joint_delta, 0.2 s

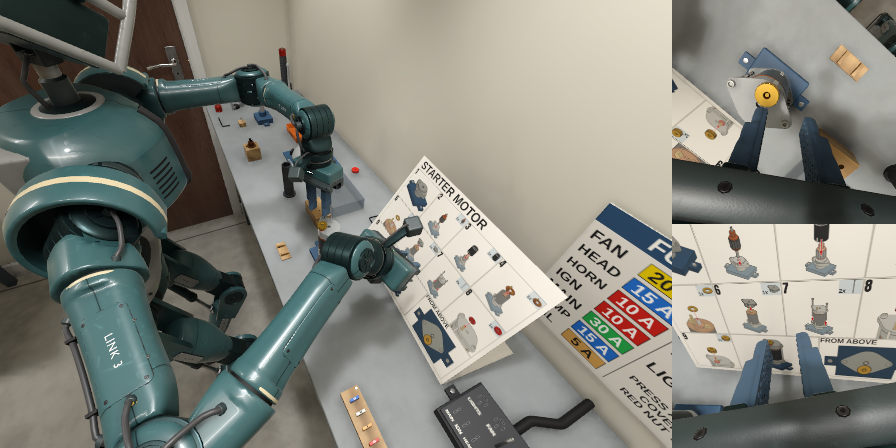R joints 48 76 -46 116 -118 50 29, 533 -331 197, 75 19 -64, 24 -97 -1, 24. L joints 91 1 -84 81 -87 89 -71, 427 -104 180, -2 -12 -99, -47 87 -10, 31. Torso joints 411. Base. Camera 252 -613 673, 28 64 -71, 93 -37 3

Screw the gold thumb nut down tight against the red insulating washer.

R500500500500499501501500 L463634533626496431646500 B500500500
